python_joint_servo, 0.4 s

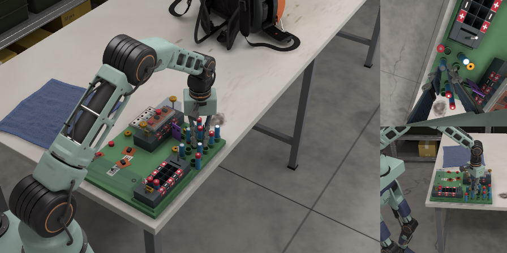R joints -17 47 7 81 -7 52 -33, 573 217 949, 0 0 -100, -87 50 -1, 16. Torso joints 423. Base. Camera -101 -791 2066, 40 64 -66, 84 -54 0
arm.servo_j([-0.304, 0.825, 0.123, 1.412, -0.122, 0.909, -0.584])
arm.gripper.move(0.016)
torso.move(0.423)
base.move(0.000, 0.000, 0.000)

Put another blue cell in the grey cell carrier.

arm.servo_j([-0.295, 0.687, 0.125, 1.452, -0.100, 1.003, -0.550])
arm.gripper.move(0.012)
